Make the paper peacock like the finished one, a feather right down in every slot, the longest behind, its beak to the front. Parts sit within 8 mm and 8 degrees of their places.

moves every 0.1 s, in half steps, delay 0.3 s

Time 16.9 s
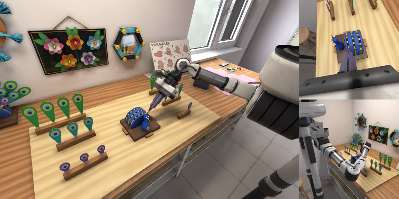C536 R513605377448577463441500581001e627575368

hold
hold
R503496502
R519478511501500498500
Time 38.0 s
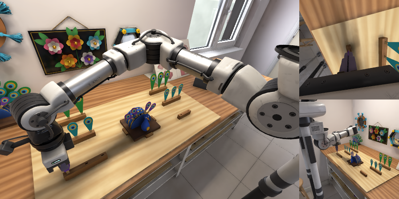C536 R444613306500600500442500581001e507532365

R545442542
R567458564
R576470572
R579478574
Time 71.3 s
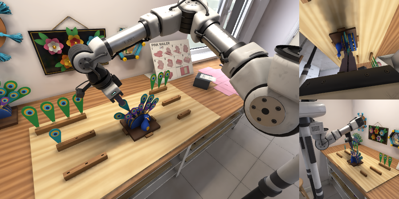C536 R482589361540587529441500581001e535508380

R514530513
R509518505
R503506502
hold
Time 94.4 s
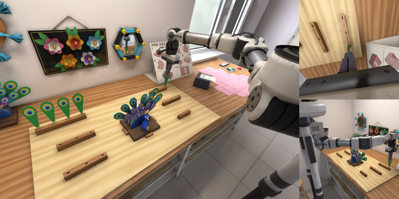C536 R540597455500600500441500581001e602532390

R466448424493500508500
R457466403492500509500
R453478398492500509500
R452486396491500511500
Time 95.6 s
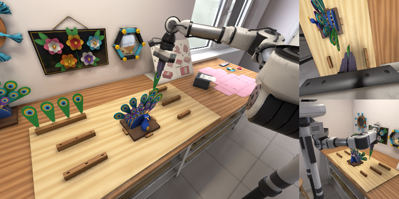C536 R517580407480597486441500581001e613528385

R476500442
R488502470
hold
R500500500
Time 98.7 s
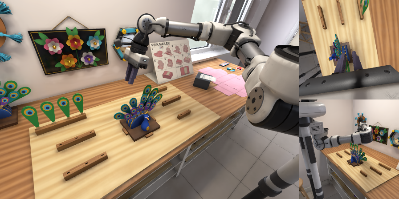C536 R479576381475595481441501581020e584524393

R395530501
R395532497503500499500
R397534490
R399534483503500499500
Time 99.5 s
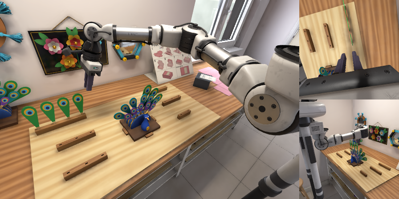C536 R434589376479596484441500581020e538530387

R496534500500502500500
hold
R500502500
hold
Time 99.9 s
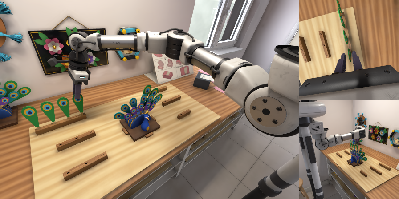C536 R428597375479597485442500581020e530534384

hold
hold
R500500500500500500480
hold
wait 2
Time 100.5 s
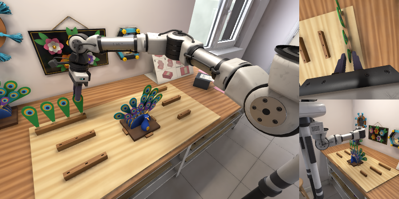C536 R428597375479597485442500581020e530534384

hold
hold
R500482500
R500450500
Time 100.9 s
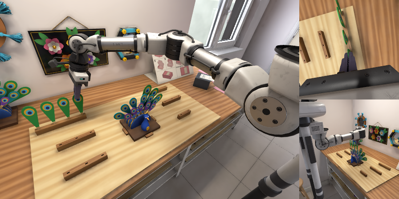C536 R428597375479597485442500581001e530534384

R507436492506500494500
R518446481513500482500
R530468469521498473500
R536484466523500469500
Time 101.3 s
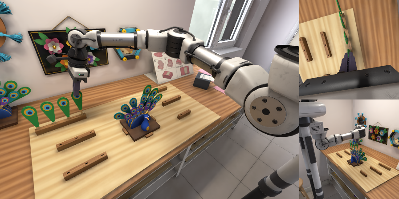C536 R429587374482598487442500581001e530530383

R543496467524500467500
R545506466524500468500
R548512466521500468500
R549516468521500468500
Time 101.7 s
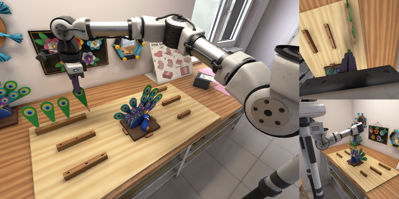C536 R436584368501600502441500581001e525520378

R548522470523500469500
R546528469524500467500
R546530469524500467500
R545534471521500468500
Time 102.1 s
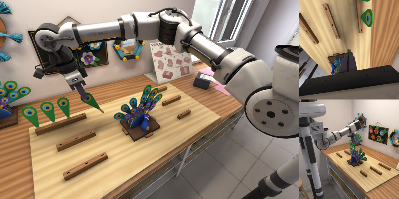C536 R448588360526594520441499581001e519517373

R540536475521500468500e458514464
R534536478522500471500e455506455
R524530482520500474500e459504455
R517524487514500480500
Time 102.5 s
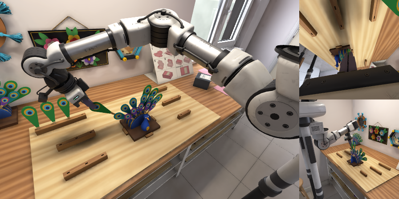C536 R456595355545583532441500581001e510519366

R511516493508502486500
R504508498
R501502498501500498500
hold
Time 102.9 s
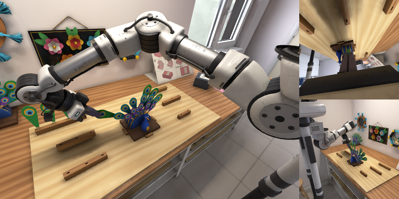C536 R460600352557571541442500581001e503521359

hold
R504502505
R508504510
R517510515
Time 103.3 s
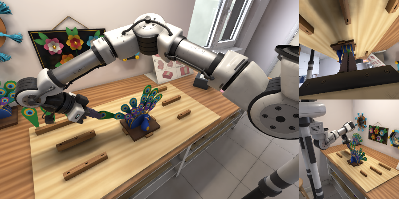C536 R460600352557571541441500581001e503522358

R521516515
R523516516
R520514514
R511508509
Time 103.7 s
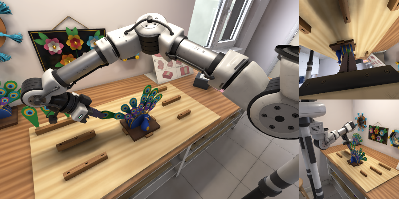C536 R464603355557571541441500581001e505522361

hold
hold
R502502501500500500519
hold
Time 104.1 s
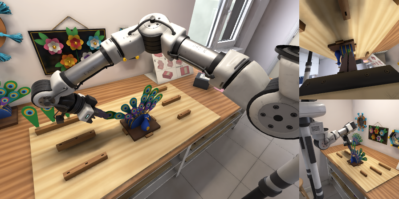C536 R466604356557571541441500581001e507522363

hold
hold
hold
hold
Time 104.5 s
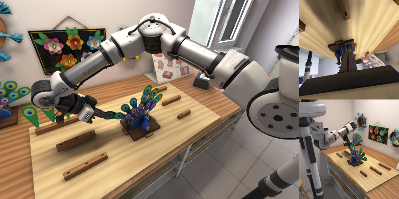C536 R466604356557571542441500581005e507522363

hold
hold
R488492493499500502500
R469478482498500503500
R451468481492500509500
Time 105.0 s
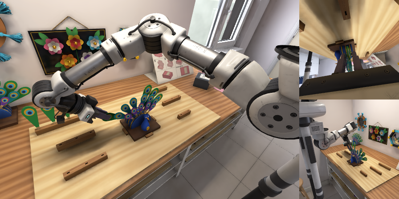C536 R466604357557571541441500581020e507522363

R442468492486500520500
R441468505482500527500
R439466513481500528500
R434466517479500527500
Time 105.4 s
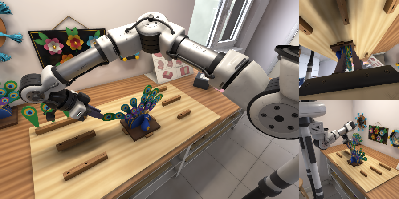C536 R455598354550579536441500581020e505520361

R430468521479500527500
R427470527478500529500
R425472530480500530500
R425482530480500530500
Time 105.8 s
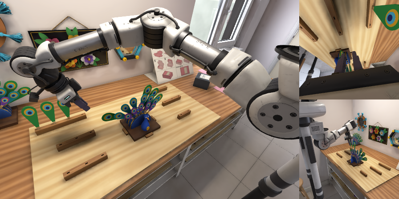C536 R443592357535590525442500581020e508518363

R423492529481498528500
R428506528481498528500
R436522525481500528500
R456538520485500521500
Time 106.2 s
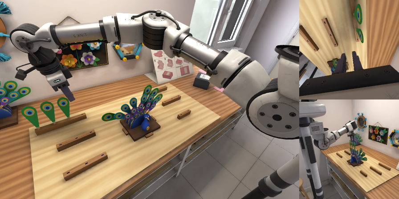C536 R427587363515598510442500581020e508521364

R478550510
R493544500498500503500
hold
R502504501
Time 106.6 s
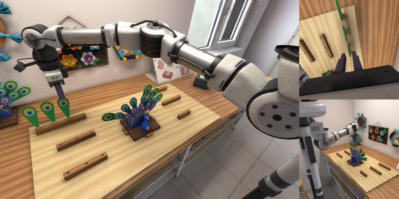C536 R417594367501600500441500581020e507528364

hold
hold
R500502500500500500480
hold
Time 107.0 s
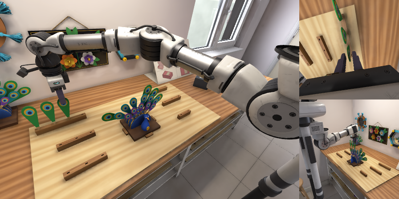C536 R417597367500600500441500581020e507529365

R500500500
hold
hold
hold
R500482500
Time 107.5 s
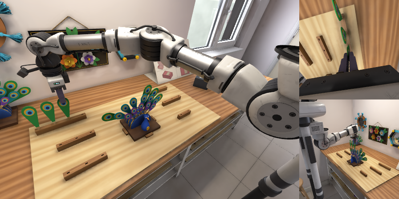C536 R417597367500600500441500581001e507529365

R500450500
R516434496505500496500
R547442491512500484500
R573462487518500473500
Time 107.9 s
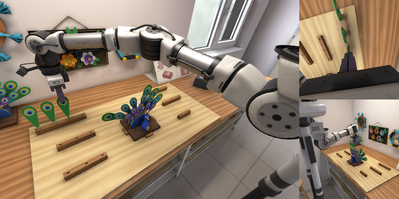C536 R417593367500600500441500581001e507527365

R587476486522500471500
R597488485522500471500
R601498485520500470500
R601504485520500470500e522466506
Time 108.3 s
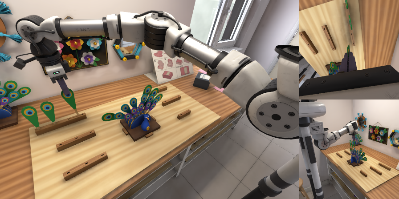C536 R430583365515598511441500581001e511518366

R600508487521502468500
R596512487520502470500
R587514486519500472500
R574514488517500475500
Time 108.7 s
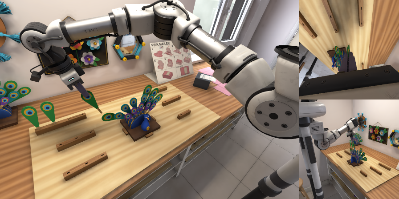C536 R452583362535590526441500581001e516510368

R558512492514500480500
R536508493508500486500
R516504496504500493500
hold
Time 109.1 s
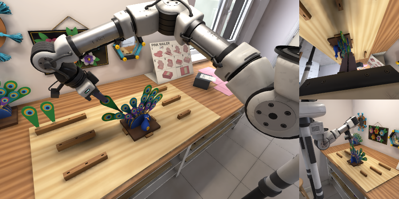C536 R468586359550578537441500581001e517509368

hold
hold
R509512508
R519524516
R522530518
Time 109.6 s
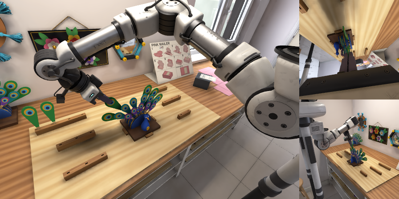C536 R469586359552577538441500581001e517509368

R518528513
R512518507
hold
hold
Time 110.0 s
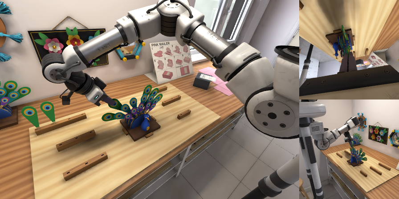C536 R473591362552577538441500581001e519510371

hold
R501502503500502500519
hold
hold
hold
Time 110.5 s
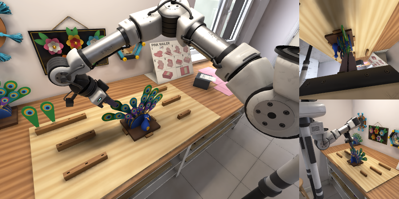C536 R474592362552577538441500581001e520510371

hold
hold
R490488494
R474470485499498502500
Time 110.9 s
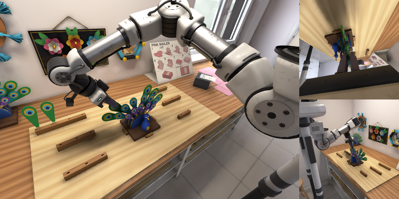C536 R474593362552577537442500581020e520511371

R448460481492498509500
R423466485486500520500
R406476494480500526500
R400486497479500527500
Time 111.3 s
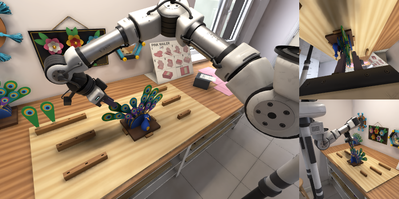C536 R468588360550579536441500581020e518509369

R397492498480500530500
R394496498480500530500
R393502500480500530500
R393506500480500530500
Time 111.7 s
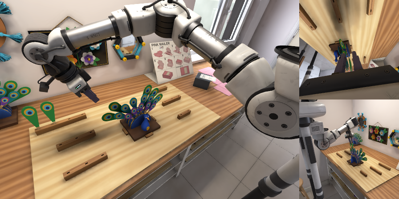C536 R451584359536590525441500581020e514512367

R392512499478498529500
R394518498478498529500
R399528499480500530500
R408534499481500528500
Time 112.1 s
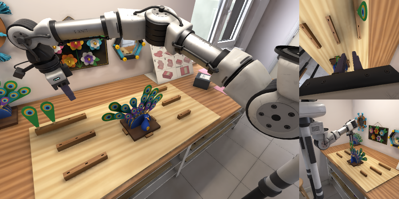C536 R428584359516598511442500581020e507520362

R431542499487500522500
R463552499493500512500
R487544499
R497524501
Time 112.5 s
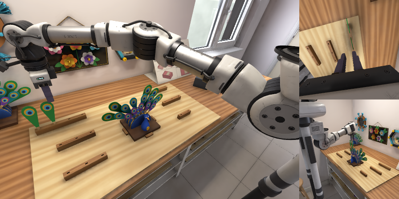C536 R407592358495600496441501581020e500530356

hold
hold
R500500500500500500480
hold
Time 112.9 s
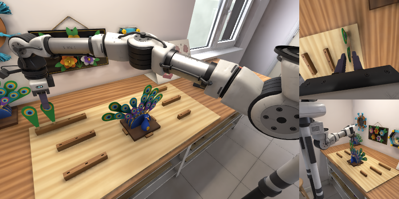C536 R405597358494600495441500581020e499533355

hold
hold
hold
hold
R500494500
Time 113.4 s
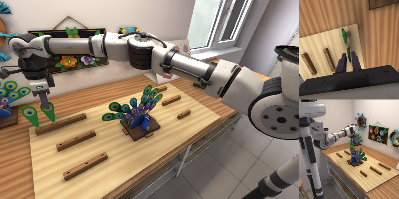C536 R405597358494600495441500581002e499533355

R500466500
R507440500
R544438505504500498500
R583456512506500494500
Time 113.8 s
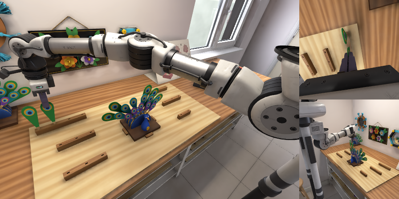C536 R405596358494600495441500581001e499532355

R607474516505500491500
R612484515506500490500e582452566
R615490514507500488500e582452555
R616492515508500486500
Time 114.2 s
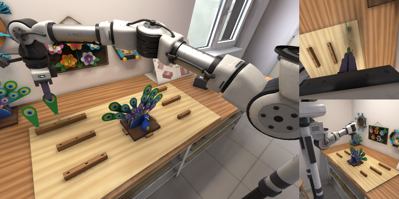C536 R420585360496600498441499581001e511522368

R615494517508500486500
R615494517509500484500
R618494516510500483500e571486532
R616492515510502483500e571492530
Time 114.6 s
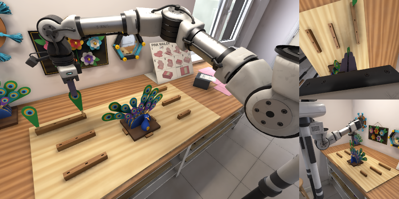C536 R443583363504600505441499581001e528513378

R610488514510502483500e567498528
R602484511509500484500e565500524
R584488507506500490500e559498518
R563494502504500493500e545494510
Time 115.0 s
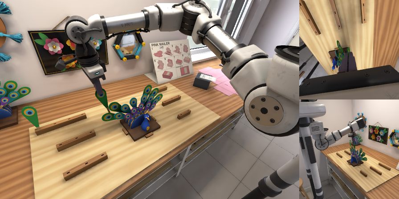C536 R467581366516598512441499581001e543509384

R535496500
hold
hold
hold
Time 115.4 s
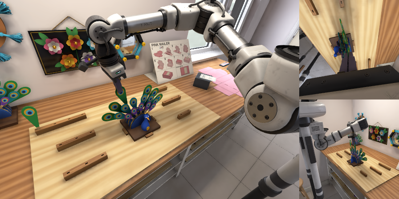C536 R480579367520597516441499581001e553509387

R506516506
R511530509
R511536509
R509532508
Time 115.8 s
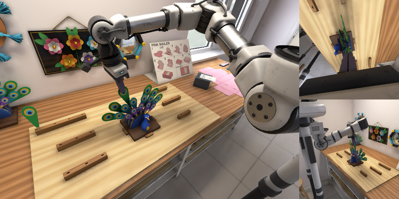C536 R481579367521597515441500581001e553509387

R507520504
hold
hold
hold
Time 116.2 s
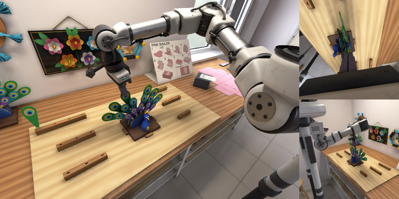C536 R483586369521597515441500581001e555512388

R502504501498500499519
hold
hold
hold
hold
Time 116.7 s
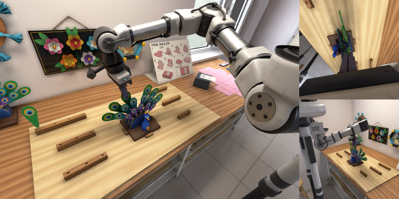C536 R483586369521597515441500581001e555512388

hold
hold
hold
R492486498
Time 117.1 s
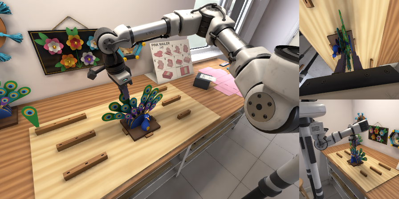C536 R484586369521597515441500581020e555512389

R480464491499500502500
R455456483497500505500
R424468479494500510500
R402484477489500515500
R395494478488500516500
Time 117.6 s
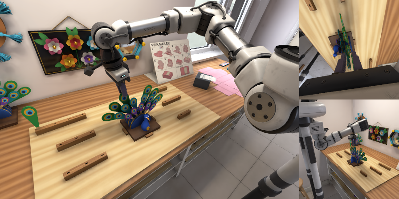C536 R477579367518597513441500581020e552510387

R395498478487500518500
R393502477487500518500
R392506479489500519500
R392510479489500519500
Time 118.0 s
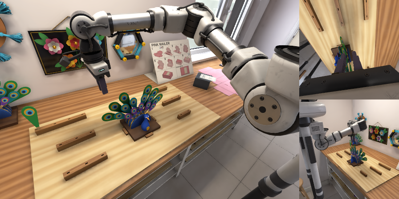C536 R458578363509599506441500581020e539514384

R394512480487500518500
R394514480487500518500
R394518480489500519500
R395520478489500519500
